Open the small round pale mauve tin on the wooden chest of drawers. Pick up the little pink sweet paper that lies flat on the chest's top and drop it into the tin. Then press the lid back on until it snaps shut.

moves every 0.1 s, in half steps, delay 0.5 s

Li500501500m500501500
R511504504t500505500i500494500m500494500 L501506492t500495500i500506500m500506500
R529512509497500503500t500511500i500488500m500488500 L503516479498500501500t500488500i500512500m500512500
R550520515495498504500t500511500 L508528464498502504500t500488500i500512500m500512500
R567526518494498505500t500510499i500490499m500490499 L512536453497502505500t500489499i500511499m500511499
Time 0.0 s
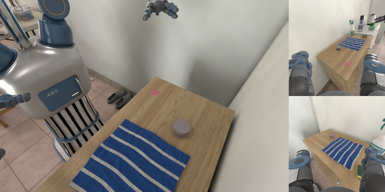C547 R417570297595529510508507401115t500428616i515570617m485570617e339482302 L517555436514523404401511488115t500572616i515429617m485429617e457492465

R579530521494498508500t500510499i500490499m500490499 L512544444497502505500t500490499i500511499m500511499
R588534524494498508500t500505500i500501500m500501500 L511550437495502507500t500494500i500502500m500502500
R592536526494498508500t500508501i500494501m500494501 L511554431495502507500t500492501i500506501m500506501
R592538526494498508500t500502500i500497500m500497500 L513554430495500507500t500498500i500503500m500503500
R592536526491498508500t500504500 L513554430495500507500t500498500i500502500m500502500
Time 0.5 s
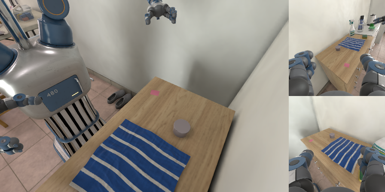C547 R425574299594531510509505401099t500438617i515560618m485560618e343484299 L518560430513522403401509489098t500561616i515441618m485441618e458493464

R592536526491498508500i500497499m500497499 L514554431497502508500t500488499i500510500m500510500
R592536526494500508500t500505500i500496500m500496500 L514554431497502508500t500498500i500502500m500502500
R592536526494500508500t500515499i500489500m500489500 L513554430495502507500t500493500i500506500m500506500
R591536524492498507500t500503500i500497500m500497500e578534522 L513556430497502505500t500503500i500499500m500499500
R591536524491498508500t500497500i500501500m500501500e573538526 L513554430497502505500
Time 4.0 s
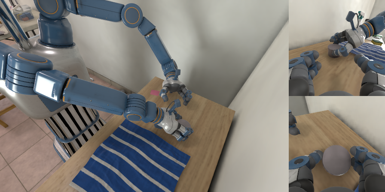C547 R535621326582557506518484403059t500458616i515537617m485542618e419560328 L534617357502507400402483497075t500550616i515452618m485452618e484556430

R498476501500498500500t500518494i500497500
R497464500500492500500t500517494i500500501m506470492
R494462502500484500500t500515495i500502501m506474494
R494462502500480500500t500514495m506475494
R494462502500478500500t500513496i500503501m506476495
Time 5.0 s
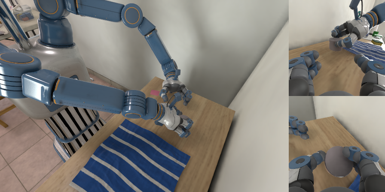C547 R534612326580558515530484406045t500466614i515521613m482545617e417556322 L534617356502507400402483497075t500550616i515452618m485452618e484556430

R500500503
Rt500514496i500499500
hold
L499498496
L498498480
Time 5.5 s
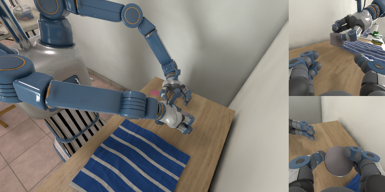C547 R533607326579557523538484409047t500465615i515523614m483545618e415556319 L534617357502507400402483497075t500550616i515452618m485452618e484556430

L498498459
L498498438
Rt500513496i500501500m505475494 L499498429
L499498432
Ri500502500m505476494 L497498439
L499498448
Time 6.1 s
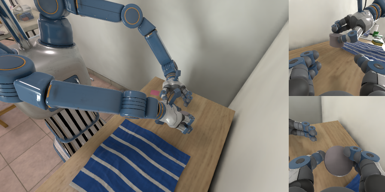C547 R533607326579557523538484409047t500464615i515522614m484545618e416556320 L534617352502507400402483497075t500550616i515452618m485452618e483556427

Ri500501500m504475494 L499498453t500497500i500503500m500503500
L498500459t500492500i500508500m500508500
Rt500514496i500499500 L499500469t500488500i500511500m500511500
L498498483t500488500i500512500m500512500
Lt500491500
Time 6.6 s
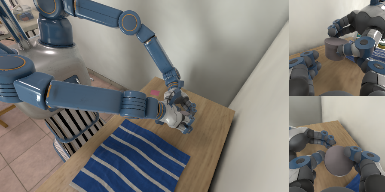C547 R533607326579557523538484409048t500464615i515523614m484545618e416556320 L533616336502507400402483497075t500550616i515452618m485452618e482560418

Lt500497499i500503499m500502499
Lt500489496i500511497m500508497
Lt500480492i500519494m500514495
Lt500480492i500520494
Lt500478491i498526492m500515495
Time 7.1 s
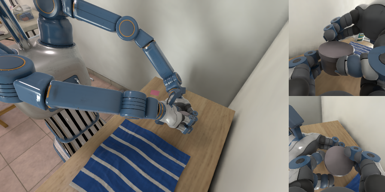C547 R533607326579557523538484409048t500464615i515523614m485545618e415556320 L533617327502507400402483497056t500539616i515460618m485462618e480563411

L501498502i496528491
hold
Lt500482493i494528491m501503500
R497498500 Lt500484494i494525493m501499501
R497494500 Lt500485495i493523494m501497502
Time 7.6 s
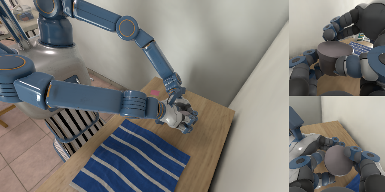C547 R533607326579557523538484409048t500464615i515523614m485545618e416556320 L533617327502507400402483496045t500534614i518458617m485474614e481563411

R500488500
R500486500 Lt500486495
R498484501 Li492525493m502498501
R497484500 Lt500487496
R499484498 Li492523494m502499500
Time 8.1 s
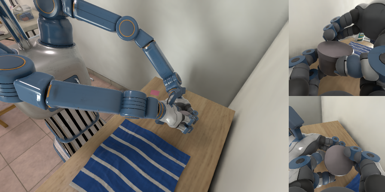C547 R533607326579557523538484409048t500464615i515523614m485545618e416556320 L533617327502507400402483496041t500533614i519458618m484481612e480563411

R500484500 Lt500488496
R500486500
R498490501
R498496501
Li492524493
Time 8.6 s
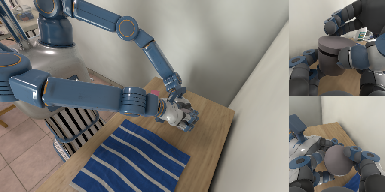C547 R533604326579557523538484409048t500464616i515523614m485545618e415554318 L534616327502507400402483496042t500533615i518458618m484479613e480563411

hold
hold
R497498500
R492492494500502500500t500510497i500503501m502481496 Lt500491497i492519495m503496501
R484488485500504500500t500508498i500505502m502482497 Lt500493498i491517496m504495502
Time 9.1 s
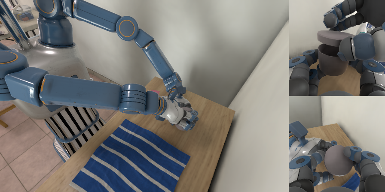C547 R533601326579557523538484409048t500464616i515523614m485545618e415552317 L533616327502507400402483497042t500533615i517458618m484479613e480563411

R471498470500506500500t500506499i500506502m502484497 L496504501505500496500t500494499i491516497m504494502
R455518457500508500500t500506499i500505501m502485497 L493510501508498491500t500495499i492515497
R444530448500508500500t500505499i500504501m502486498e458472449 L493514501511498485500t500496499
R437532444500510500500e459472451 L490520501513498481500t500496499i493514497m504495501
R436534439500512500500i500502501e458476455 L489524502516498478500i494514497
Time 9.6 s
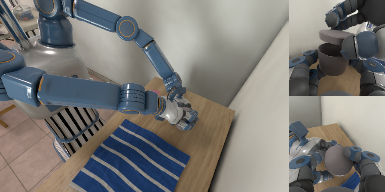C547 R532601325579557523537484409048t500464616i515524614m485545618e414551316 L534617327502507400402483497043t500534615i516457618m484479613e480563411

R436536442500510500500t500506499i500502500 L489526502519498476500
R437532441500510500500m502488498 L490522501518498479500t500496499e506476500
R439532442498510501500t500506499 L490520501514498482500t500496500e502480496
R445530450498510501500i500501500 L490516501511498485500i495513498e503488500
R455526457500508500500t500506499 L493510501508498491500t500497500i498510499m502498501
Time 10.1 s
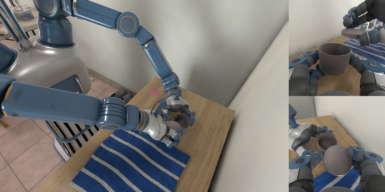C547 R517608310581557515528484405053t500462616i515530616m485543617e403543301 L531622328506517402400498494046t500535615i515457618m484476614e482559413

R465520469501506502500 L497504503505498496500t500498499i499503500m501500500
R475512477 L500500500502500499500t500500499i500499500m500499500
R487506488500502500500 Lt500501499i499498500m500499500
Lt500501500i499498500m500498500
L498500501t500502500i499497500m500497500
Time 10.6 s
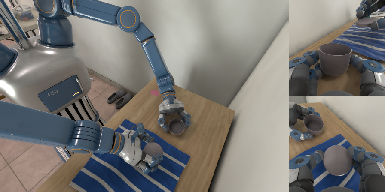C547 R502616297582557508520484403054t500461616i515531616m485543617e396539295 L529626328511528405401514493047t500536616i515458618m484474614e483554413

Lt500507500i499494500m501491501
Lt500512500i500489499m501481502
Li500492499m501482502
Li500496499m500485502
Lt500504500i500501499m500491501
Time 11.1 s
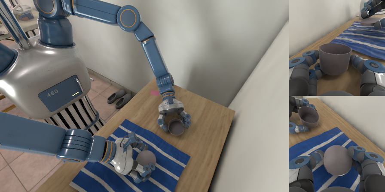C547 R498618292582557506518484403054t500461616i515531616m485543617e392540292 L529627328512529405401515493050t500537616i515456618m484473614e483554413

Li500503499
Li500504500
hold
hold
hold
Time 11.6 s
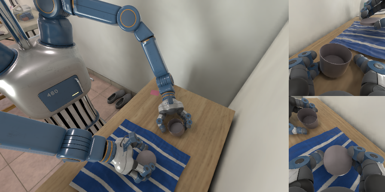C547 R498618292582557506518484403054t500461616i515531616m485543617e392540292 L529627328511529405401515493074t500548616i515448618m485455617e483554413

hold
L500486503505502503500
L500470506511504509500
L499454508516504512500
L499448514522506516500t500497500i500503500m500503500
L496450522526508514500t500491500i500508500m500508500
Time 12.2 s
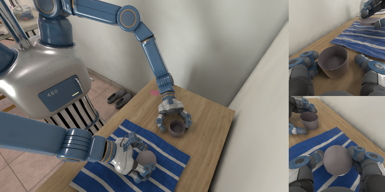C547 R498618292582557506518484403054t500461616i515531616m485543617e392540292 L529627328511529405401515493075t500550616i515451617m485452617e483554413

Rm501489499 L492460534529510512500t500488500i500512500m500512500
L487478546532508503500t500488500i500512500m500512500
L484494554534508497500t500488500i500512500m500512500
Rm501488498 L482502558534510494500t500494500i500506500m500506500
L481502557536510495500t500497499m500503499
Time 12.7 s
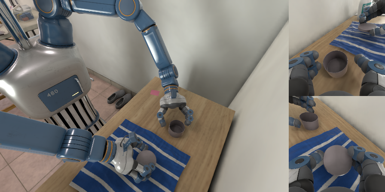C547 R498618292582557506518484403054t500461616i515531616m485543617e392540292 L529618330505540409400506497075t500549616i515452617m485452617e483540412

L481502554534508497500t500498500i500502500m500502500
L481504554533508495500t500499500i500501500m500501500
L481504557534510494500t500497500i500503500m500502500
L482502556536510495500t500499500
L481502554536508495500i500501500
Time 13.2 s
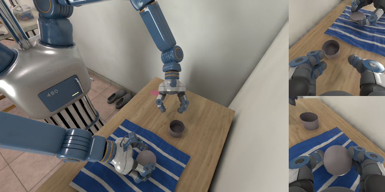C547 R498618292582557506518484403054t500461616i515531616m485543618e392540292 L525613342498566425400503506046t500535616i515466618m485466618e480521409

L481502554534508494500t500497499i500503499m500503499
L481504554534510494500t500499500i500501500m500501500
L479504555536510495500t500498500i500502500m500502500e469482453
L479504555536508495500t500497499i500504499m500503499e469488450
L481506554533508495500t500501500i501500500m500499500e470492454
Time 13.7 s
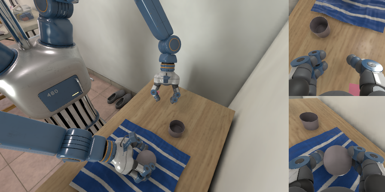C547 R498618292582557506518484403054t500461616i515531616m485543617e392540292 L520614359496588453401504516041t500532616i515469617m485468617e473507402

L483512550531508496500t500498500i500502500m500501500
L486520544527508497500t500500501i500500501
L491528526516504497500t500499500i500501500
L495532510t500497499i500503499m500503499
L498520501t500501500i500500499m500501500
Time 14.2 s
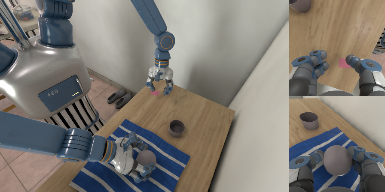C547 R498618292582557506518484403054t500461616i515531616m485543617e392540292 L515615372498598481403503525037t500530615i515470617m485470617e467503393

Li500499500
Li500499501
L498500501t500501501
L498502501
L500514503
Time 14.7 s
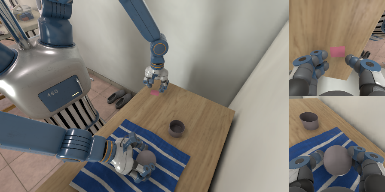C547 R498618292582557506518484403054t500461616i515531616m485543617e392540292 L512621381500600500404500529035t500529615i515472617m485471617e464506385

L501524502
L501528502500502500500
L498524501t500497500i500503500m500502501
L500514500500500500500t500494500i500506500m500504501
L500506500
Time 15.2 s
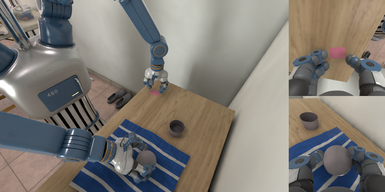C547 R498618292582557506518484403054t500461616i515531616m485543617e392540292 L512622382500600499404500529036t500530616i515471618m485472617e465506385

Lt500494500i500506500m500506500
Lt500494500i500506500m500506500
Lt500494500i500506500m500506500
Lt500494499i500506499m500506499
Lt500493499i500507499m500507499
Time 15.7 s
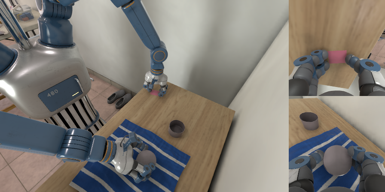C547 R498618292582557506518484403054t500461616i515531616m485543617e392540292 L512628382500600500405500530034t500529616i515473618m485472618e467511385

Lt500494499i500506499m500506499
Lt500494500i500506501m500505500
Lt500495500i500506503m500506501
Lt500495500i500506502m500506503
Lt500495500i500505501m500507502
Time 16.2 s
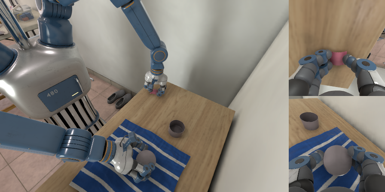C547 R498618292582557506518484403054t500461616i515531616m485543617e392540292 L512628382499600500405499530020t500523617i515481618m485479618e467511385

Lt500495500i500503500m500507500
Lt500494500m500505499
Lt500494499
Lt500493499i500502499
Lt500498499m500503499
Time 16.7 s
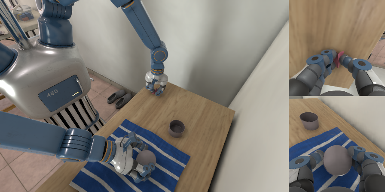C547 R498618292582557506518484403054t500461616i515531616m485543617e392540292 L513627381500600499405501530005t500516616i515491619m485486619e467511385

hold
Li500499500
Lt500498499m500499501
L496506501t500495498i500501500m500501500
L494496502t500492496i500503499m500503499
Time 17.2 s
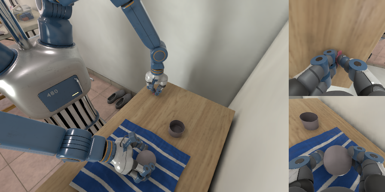C547 R498618292582557506518484403054t500461616i515531616m485543617e392540292 L513627382501600500405501530000t500511617i515492620m485491620e467511385

L497486503t500491495i500505498m500505498
L498478501
L498474501
L500474500
L500478500
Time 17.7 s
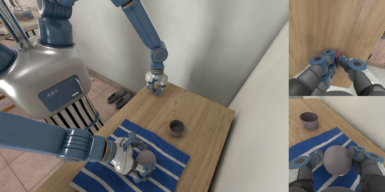C547 R498618292582557506518484403054t500461616i515531616m485543617e392540292 L512627382501600499405501530000t500510617i515491620m485492620e467511385

L500486500
hold
hold
hold
L504490486
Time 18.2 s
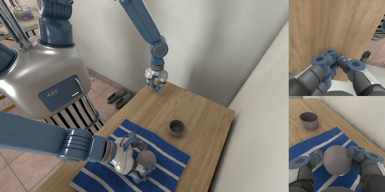C547 R498618292582557506518484403054t500461616i515531616m485543617e392540292 L512622382500600500405500530000t500507615i516493619m484493619e465507386

L509478471
L513468454
L517464440498498501500
L525470425493494501500
L528482414490490501500
L528492411489486502500
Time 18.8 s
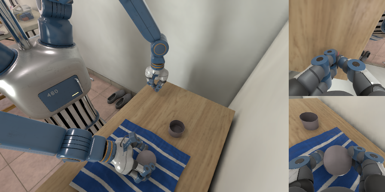C547 R498618292582557506518484403054t500461616i515531616m485543617e392540292 L513620381500600500405500530000t500507615i516493619m484493619e464505385

L529496408484484503500
L530498410483484502500
L530498410483486502500
L528498411486486502500
L525500417486486502500
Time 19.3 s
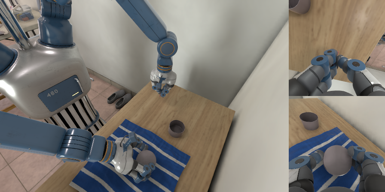C547 R498618292582557506518484403054t500461616i515531616m485543617e392540292 L519612360499600495403501525000t500507615i516493619m484493619e462510378

L520504429486488502500
L519510446490490501500
L512518468494494500500
L505526488
Rm500489499 L500516497497500500500
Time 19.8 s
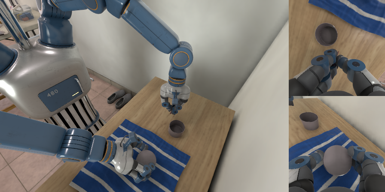C547 R498618292582557506518484403054t500461616i515531616m485543617e392540292 L527612338498598482401500512000t500507615i516493619m484493619e465523376

R498498501
L500498500
Rm502488498
hold
Lt500495497
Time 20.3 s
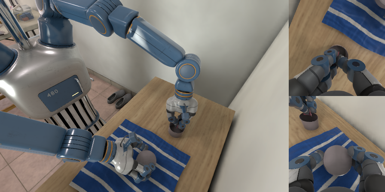C547 R498618292582557506518484403054t500461616i515531616m485543617e392540292 L531616325499597475400500504000t500507615i516493619m484493619e468539376

Lt500499498i499500499m501500499
Lt500507500i499494499m501494500
Lt500513501i499491498m501488500
Lt500513501i500486499m501486499
Lt500509501i500488499m501489499
Li500492500m500493499
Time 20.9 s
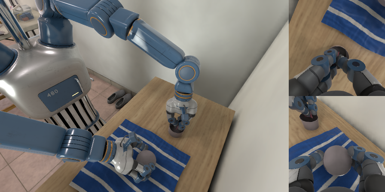C547 R498618292582557506518484403054t500461616i515531616m484543618e392540292 L531617325499597474400500504000t500507615i516493619m484493619e468540377

hold
hold
hold
hold
hold
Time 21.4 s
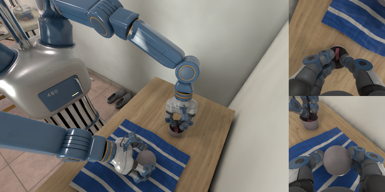C547 R498618292582557506518484403054t500461616i515531616m484543618e392540292 L531617325499597474400500504012t500519616i515484617m485484618e468540377

Rm503489498 L500496503
L499482508
L500468516497500500500
L503470534490502501500e502440511
R501498504 L507480553480502502500e511434530
R507498520500502500500 L509490564473502503500
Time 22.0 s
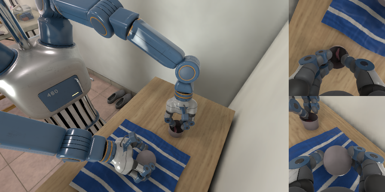C547 R498618292582557506518484403054t500461616i515531616m484543618e392540292 L531617325499597474400500504017t500520616i515481617m485481617e468540377

R513496539500504503500 L508498570469504504500
R523490560500506503500e563444559 L511500570466504503500
R529488573500508503500e570444577 L510502569467504502500
R532488581500510506500e583444603 L507502560470504502500
R534488587500512506500e580446624 L507500550474502501500
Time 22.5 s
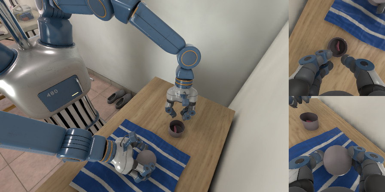C547 R498618294582557505517484403054t500461616i515531616m485543618e394538294 L532611336497592461400500506017t500520616i515481617m485481617e470524383

R531488584498510504500e568460626 L506500540480502502500
R527490573498508504500e552474617 L504500529487502501500
R521490554500508503500e534484590 L501500513493502501500
R513494539e520492562 L498500504
R507498520498502501500
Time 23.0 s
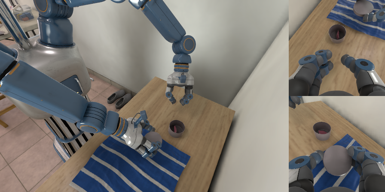C547 R505616311580560500511485402054t500461616i515531616m485543618e409526310 L534611352494579438400500509017t500520616i515481617m485481617e478521401

hold
hold
hold
R514500501501500504500
R531502499501500507500e508522506
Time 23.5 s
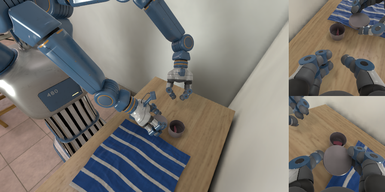C547 R511614327578562495506485401054t500461616i515531616m485543618e421519337 L535611357493573432400500510017t500520616i515481617m485481617e481523408

R544504499501500510500e508534501
R552504499501500510500e507548486
R555502496501500513500e503562473
R553502496499500511500
R542502493499500508500
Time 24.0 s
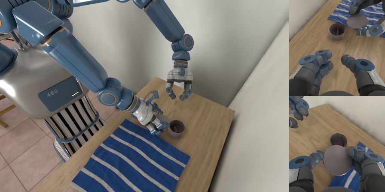C547 R514614327577564494505485401054t500461616i515531616m485543618e422520339 L535611357493573432400500510017t500520616i515481617m485481617e480523408

R530506495500500506500
R517510495500500503500
R506516500
R500514500
R498508501
